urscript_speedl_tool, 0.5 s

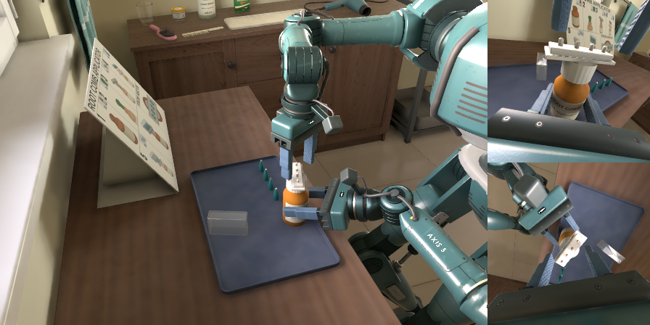R 88 485 641, 0 100 -1, -70 -1 -71, 59. L 83 586 642, -90 25 36, 38 0 93, 52. Base. Camera 637, -3 59 80, 100 4 0

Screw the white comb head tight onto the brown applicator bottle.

speedl(in_tool([0.001, -0.001, -0.001, -0.01, -0.01, -1.95]), a=5) # right
rq_move(117) # right
speedl(in_tool([0.000, 0.000, 0.000, 0.00, 0.00, 0.00]), a=5) # left
rq_move(146) # left
set_base([0.000, 0.000, 0.000])
